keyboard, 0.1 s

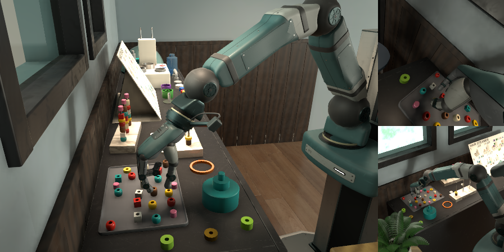R -66 378 562, 4 99 -9, -94 0 -35, 13, tips 15 27 124, 16 67 125, 6 44 74. Base. Camera 454, 0 39 92, 100 0 0

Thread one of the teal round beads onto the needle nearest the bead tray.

> a2 f9 s7
